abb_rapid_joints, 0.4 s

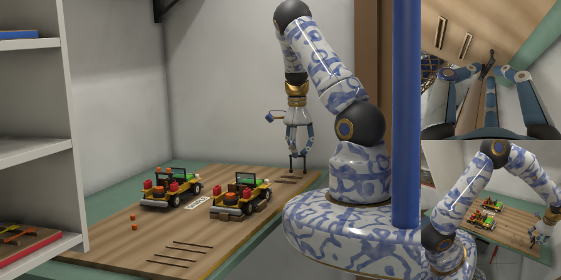R joints 26 37 -39 99 29 55 13, 339 -388 84, 1 0 -100, 0 -100 0, 21, tips 0 -28 147, 12 7 146, -12 7 146. Torso joints 486. Base. Camera -203 1212 471, 46 -86 -20, -89 -46 -6
MoveAbsJ [25.8,37.3,-39.5,98.5,28.8,54.7,13.4], vmax, fine, tool0;
g_MoveTo 21.1;
Set_thumb [0.0,-28.1,146.9];
Set_index [11.9,6.6,146.4];
Set_middle [-12.1,7.0,146.4];
Set_torso [485.8];
Set_base [0.0,0.0,0.0];

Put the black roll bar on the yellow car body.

MoveAbsJ [25.7,37.7,-39.3,99.0,29.0,53.5,13.3], vmax, fine, tool0;
g_MoveTo 15.3;
Set_thumb [0.0,-22.1,146.9];
Set_index [8.0,4.6,146.4];
Set_middle [-8.1,5.0,146.4];
Set_base [0.1,0.1,0.0];
